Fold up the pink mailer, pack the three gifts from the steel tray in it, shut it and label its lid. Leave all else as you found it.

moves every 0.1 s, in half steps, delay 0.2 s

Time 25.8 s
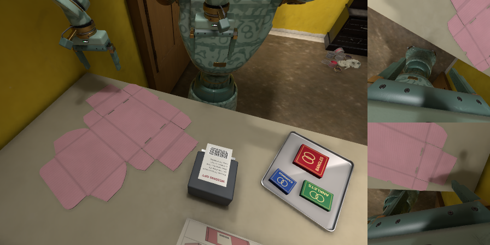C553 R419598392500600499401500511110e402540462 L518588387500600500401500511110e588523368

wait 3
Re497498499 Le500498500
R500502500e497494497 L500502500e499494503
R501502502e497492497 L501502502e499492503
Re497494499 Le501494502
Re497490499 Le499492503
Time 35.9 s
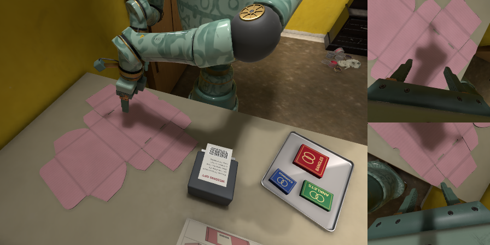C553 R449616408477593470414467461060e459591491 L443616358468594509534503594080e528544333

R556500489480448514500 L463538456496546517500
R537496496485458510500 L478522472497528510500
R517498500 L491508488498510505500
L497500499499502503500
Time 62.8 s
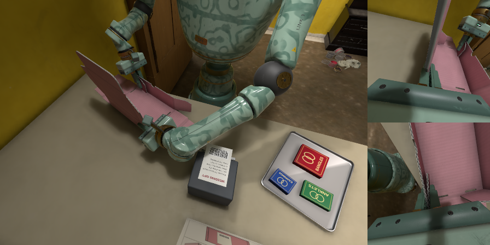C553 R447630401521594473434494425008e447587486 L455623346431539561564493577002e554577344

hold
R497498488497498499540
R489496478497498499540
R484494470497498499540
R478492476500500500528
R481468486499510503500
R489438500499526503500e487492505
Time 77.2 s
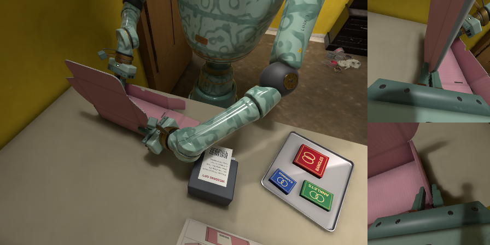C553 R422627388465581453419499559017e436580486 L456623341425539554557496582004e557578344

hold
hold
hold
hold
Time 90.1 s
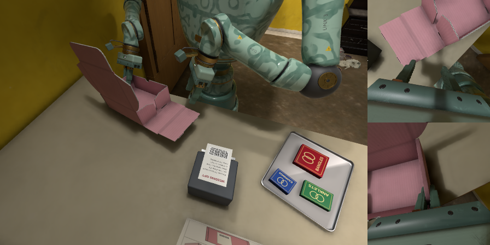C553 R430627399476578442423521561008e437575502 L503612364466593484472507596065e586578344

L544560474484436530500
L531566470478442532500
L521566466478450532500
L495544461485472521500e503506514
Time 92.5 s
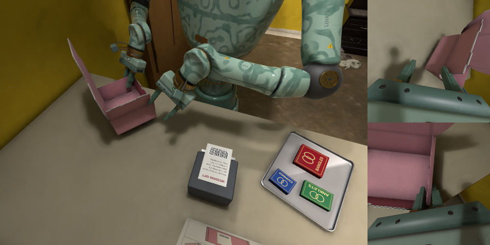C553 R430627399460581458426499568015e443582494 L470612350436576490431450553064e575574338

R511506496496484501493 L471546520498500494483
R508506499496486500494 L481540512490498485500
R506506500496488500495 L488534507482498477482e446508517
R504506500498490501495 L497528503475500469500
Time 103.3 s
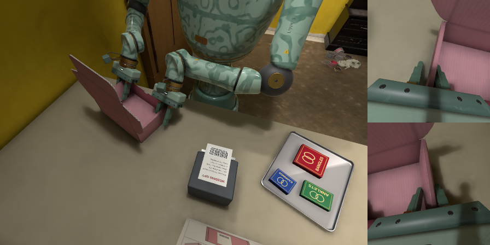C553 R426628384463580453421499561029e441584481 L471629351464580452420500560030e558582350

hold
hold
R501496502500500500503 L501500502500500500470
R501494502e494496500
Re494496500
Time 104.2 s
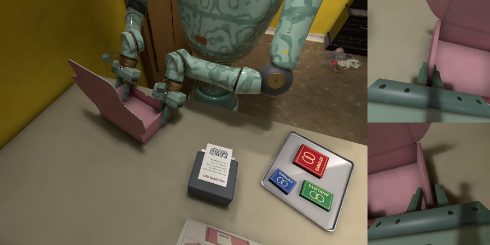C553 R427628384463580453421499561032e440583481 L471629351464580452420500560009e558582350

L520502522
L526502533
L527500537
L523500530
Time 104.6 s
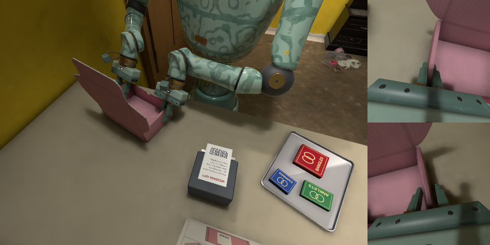C553 R427628384463580453421499561032e440583481 L474629355464580452419500559009e561584351

L514500520
L509500512
hold
hold
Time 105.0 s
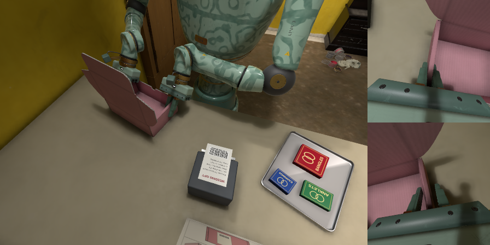C553 R427628384463580453421499561032e440583481 L478629360464580452419500559009e563585354

hold
R500504496500500500468
R502508493
R499506496
R496506500
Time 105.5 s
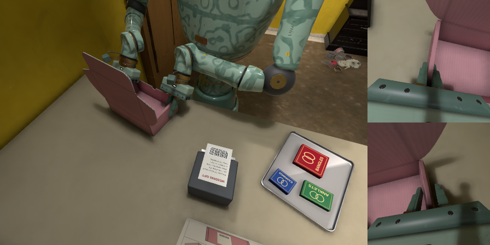C553 R427628383463580453421499561011e440583480 L478629360464580452419500559009e563585353

hold
hold
hold
hold
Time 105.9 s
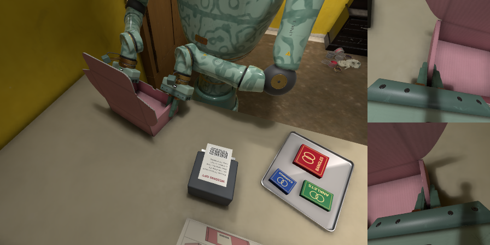C553 R427628383465580452420500559008e440583481 L478629359464580452419500559009e563585353

hold
hold
R496510501501504502509
R496514501
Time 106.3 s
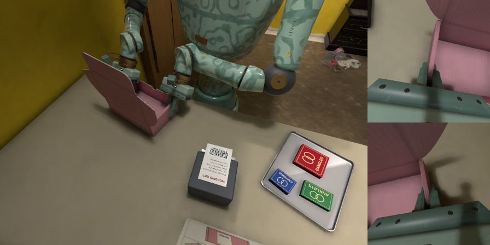C553 R427628383465580452419500559008e440583481 L478629359464580452419500559009e563585353

R498524501
R498532501501502504509
R499532503
R499526503
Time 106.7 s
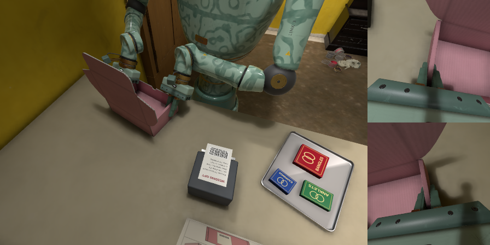C553 R426630383464580452420500560010e440583481 L478629359464580452419500559009e563585354

R498524501
R498522501
R498520501499502503500
hold
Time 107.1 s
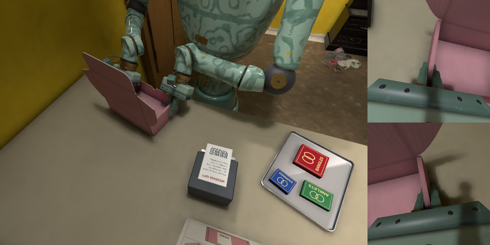C553 R426632383464581453420499560010e441583480 L478629360464580452419500559009e563585354

R498520501
R500526500
R500530500
R500532500
R500530500498502505520
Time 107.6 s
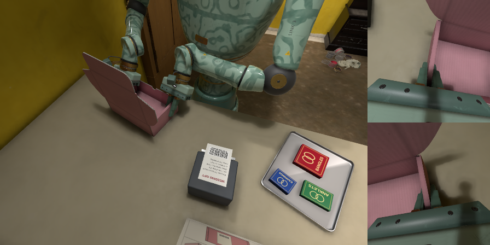C553 R426632383464581453420499560010e441583480 L478629360464580452419500559009e563585354

R498528501501502508500
R496528501503502512500
R496526500501502514500
R497526499499502513500
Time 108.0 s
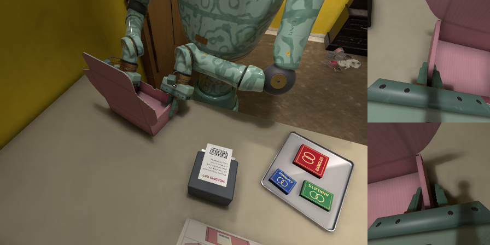C553 R426633384464582456420496560030e441584479 L478629360464580451419500559009e563585354

hold
R499524498
R501508497495502504500
R501492497492502501500
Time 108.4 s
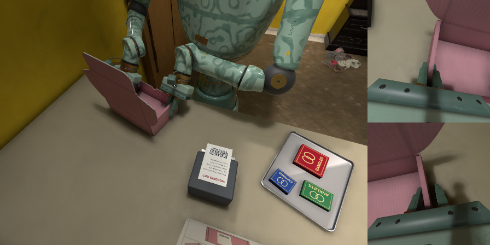C553 R426633384460582458420492559030e442584478 L478629360464580451419500559009e563585354

R502480495488502498500e494494513
R503476497488502496500e492492512
R502482499
R502494499
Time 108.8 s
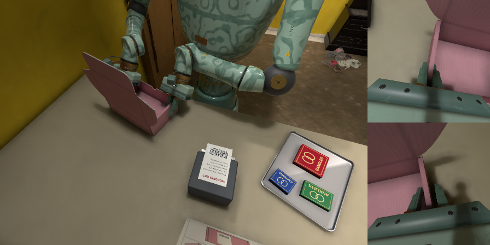C553 R426630383462581455420496560030e440583480 L478629360464580452420500559009e563585353

hold
hold
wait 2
Re509506501
R500500500499500498500e530518501
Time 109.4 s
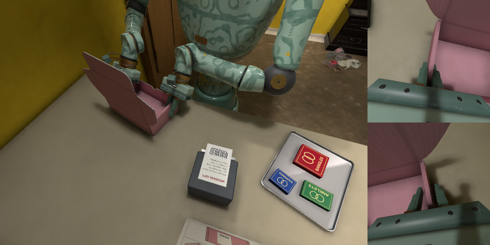C553 R426628383463580453420498560030e440583480 L478629360464580452420500560009e563585353

Re546528501
Re553530498
Re544522498
hold
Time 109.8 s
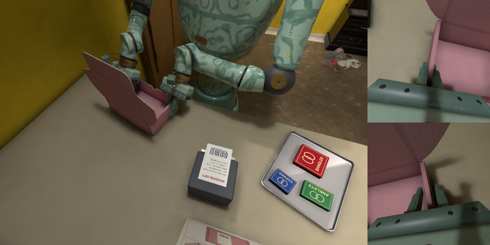C553 R426628383463580453420499560030e449588481 L478629360464580452420500560009e563585353

hold
hold
L500500500499502498521
hold
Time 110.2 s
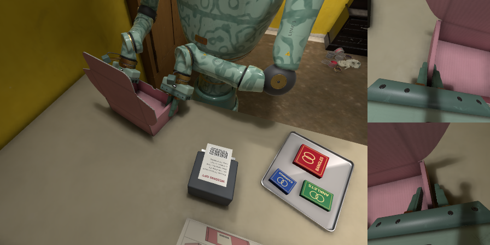C553 R426628383463580453420499560030e452589481 L478629360464580452420500560009e563585353

L500500500500500500500
hold
R501496502500500500506 L500498500500500500506
R504476505506500498500 L494478491503500497500
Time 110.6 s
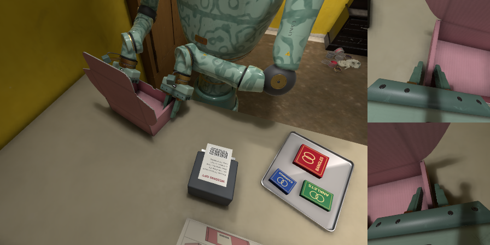C553 R426628383463580453420499560030e452589481 L478629360464580452420500560030e563585353

R506452509509500494520 L486454482509500494500e483488485
R508426514512496491500 L485436474512500491500e477484481
R513412521514490492500 L489426468512506487534e479482478
R519420531513470499500 L508434467503536480500
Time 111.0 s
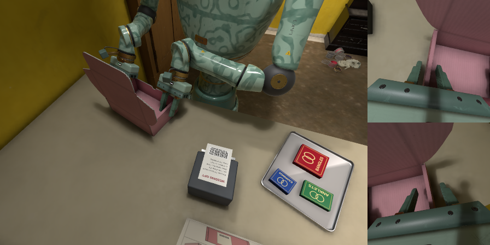C553 R427619385467584457420499559056e451589479 L476620356467584456420500560036e560583351

R526438539509448507500 L530450467491570471500
R526456539509438512500 L548460470484592465500
R523472532507434512500 L560468472483598464500
R520484522506432510500 L566472470483600464500
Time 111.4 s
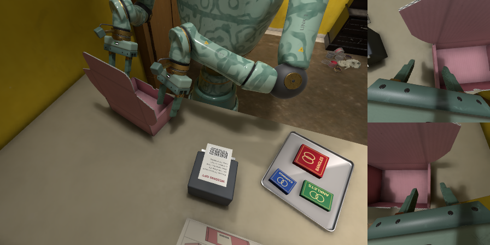C553 R433605393478586455405491530056e444585484 L481608349467589467456517588070e565574338

R516492519507430512500 L567470469483600462526
R512498515507428512500 L563460473486588449500
R511500511507426512500e468470512 L558446477490576435500
R507502508507428512500e475476501 L555438472499568427500
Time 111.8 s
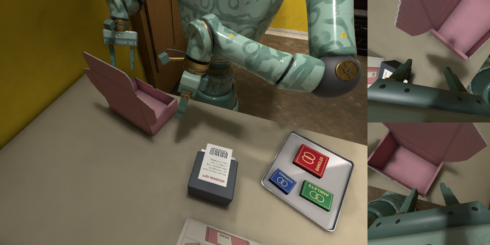C553 R436603397494587452404481477056e434577492 L495601343476594477533530590096e575559326

R507500508507430512500e474478495 L561438459509566424500
R507498506505454507500 L575454438517566435500
L586474419524566452500
L593494408526562473500e585482497
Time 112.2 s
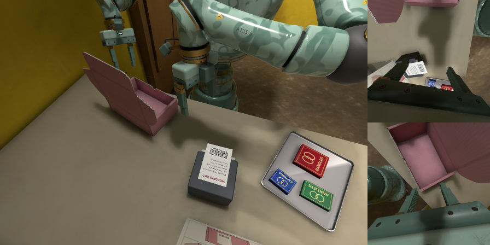C553 R438603398509590457427477436056e429572491 L509589333516597483581497558096e569541318

R502498499 L591510404522554491500
L592522401518548502500
L590526402511544506500
L588528403504538511500
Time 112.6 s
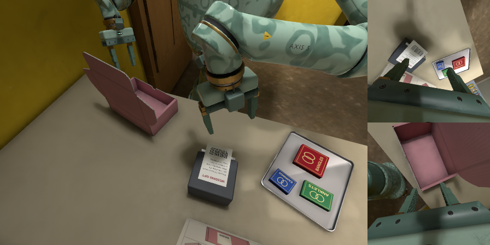C553 R438603398510590457428477435056e429572491 L528590313521597491597481518096e590541320

L588528401499536513500e590504538
L588528403493534516500e581492537
L587528405490530517500
L584526407485526517500
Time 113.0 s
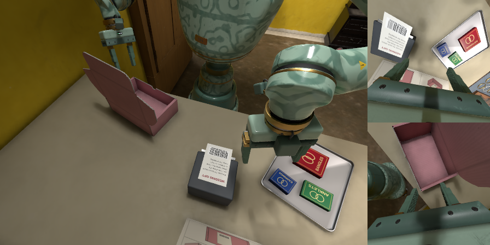C553 R438603398510590457427477435056e429572491 L548597291509599489599490490096e609542328

L581524410482522514500
L565518429483516511500
L548514447487510510500
L525508471491506506500
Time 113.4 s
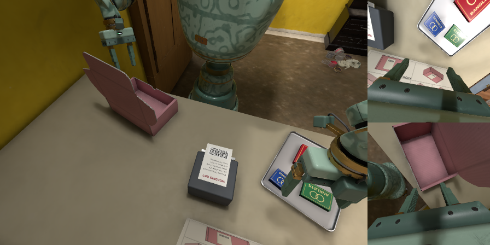C553 R438603398510590457427477435056e429572491 L564602273496598478597498474096e620534333

hold
hold
L501500502
hold
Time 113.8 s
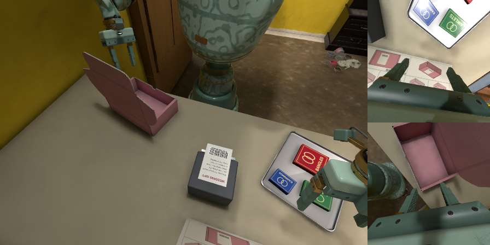C553 R438603398510590457427477435056e429572491 L568603269493597475596500472096e621532333

B497495506
B491485518
B485475530
B481469538
B480468540
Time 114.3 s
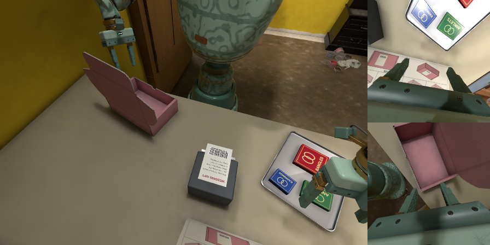C553 R438603399511590458430477433056e425572492 L573604275494597475597500475096e625532344

B482470537
B487477528
B493488515
hold
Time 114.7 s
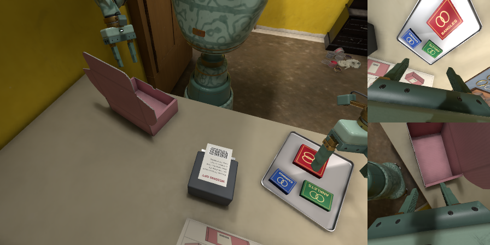C553 R439603404516590459438477425056e416572494 L587603296497596474599500486096e631532368

hold
hold
hold
hold
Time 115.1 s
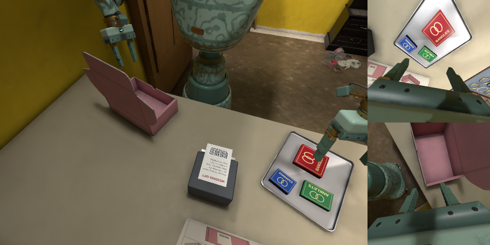C553 R440603403516590459439477424056e416572494 L589604298497597474599500488096e631532370

hold
hold
hold
hold
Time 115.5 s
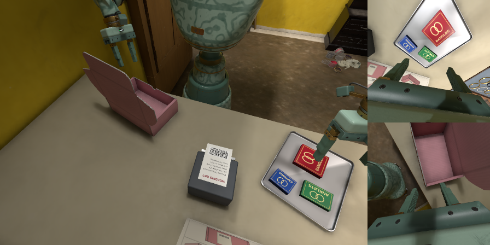C553 R440603404516590459439477424056e416572494 L589603298497597474599500488096e631532370

L505516513500472500503
L510534526500444500500
L512542532500434500500
L513544533500430500500
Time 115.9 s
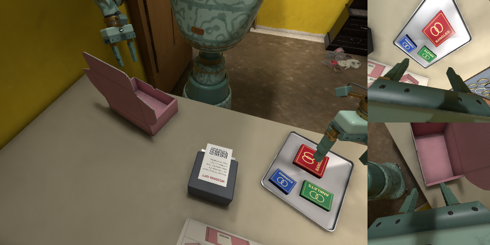C553 R439603404516590459439477424056e416572494 L589606300501597474600500502099e631533370

L514544535500428500500
L512544536498428501500
L511540532500436500500
L508534527500446500500
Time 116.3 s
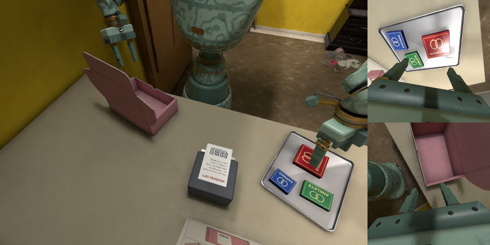C553 R439603404516590459439477424056e416572494 L592615307514597478585500553099e630537370

L504518516500468500500
hold
hold
hold
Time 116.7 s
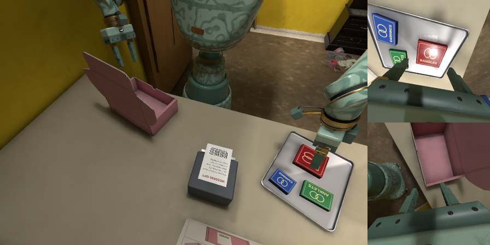C553 R439603404516590459439477424056e416572494 L593622312520597484564500577099e629541370

L503514501
L501530502
L501544502
L501546502
